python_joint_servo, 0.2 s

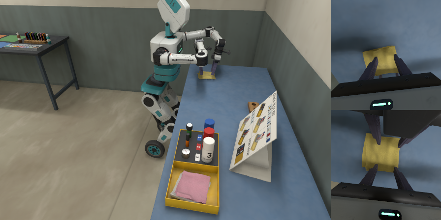R joints 93 3 -84 110 -93 95 -84, 327 60 52, 14 3 -99, 18 -98 0, 60. L joints 100 26 -95 95 -73 91 80, 420 78 53, -15 -3 -99, 18 -98 0, 60. Torso joints 280. Base. Camera 562 -1737 888, -25 78 -57, 96 29 -1
right.servo_j([1.631, 0.055, -1.475, 1.919, -1.621, 1.659, -1.465])
right.gripper.move(0.060)
left.servo_j([1.741, 0.448, -1.651, 1.662, -1.266, 1.581, 1.389])
left.gripper.move(0.060)
torso.move(0.280)
base.move(0.000, 0.000, 0.000)

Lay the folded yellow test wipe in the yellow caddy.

right.servo_j([1.628, 0.058, -1.478, 1.921, -1.625, 1.655, -1.475])
left.servo_j([1.738, 0.450, -1.654, 1.663, -1.269, 1.577, 1.396])
